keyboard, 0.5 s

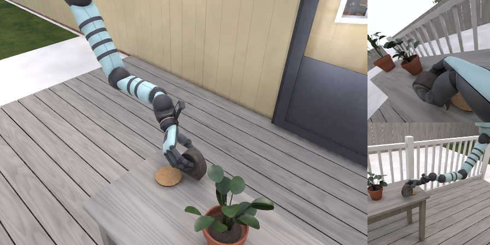R 34 674 678, 75 50 -42, -49 0 -87, 32, tips 15 24 124, 23 72 125, 5 71 125, -13 69 122, -32 66 110. Camera 764, 0 61 79, 100 -1 0

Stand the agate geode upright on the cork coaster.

> a73 f9 w5 q5 x15 little 0 1 0
